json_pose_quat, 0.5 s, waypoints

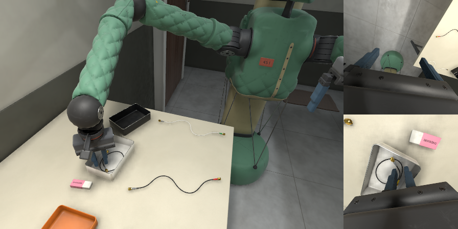R 812 -664 822, 0 0 -100, 51 -86 0, 20. L 737 -36 1085, 0 0 -100, 0 -100 0, 110. Camera 1179 -382 1354, -77 -11 -62, -17 98 4
{"right": {"position": [0.812, -0.664, 0.822], "rotation": [0.001, 0.965, 0.262, -0.002], "gripper": 0.020}, "left": {"position": [0.737, -0.036, 1.085], "rotation": [0.001, -1.000, 0.000, 0.001], "gripper": 0.110}}

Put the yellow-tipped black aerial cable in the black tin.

{"right": {"position": [0.812, -0.664, 0.815], "rotation": [0.001, 0.964, 0.265, 0.000]}, "left": {"position": [0.736, -0.036, 1.085]}}
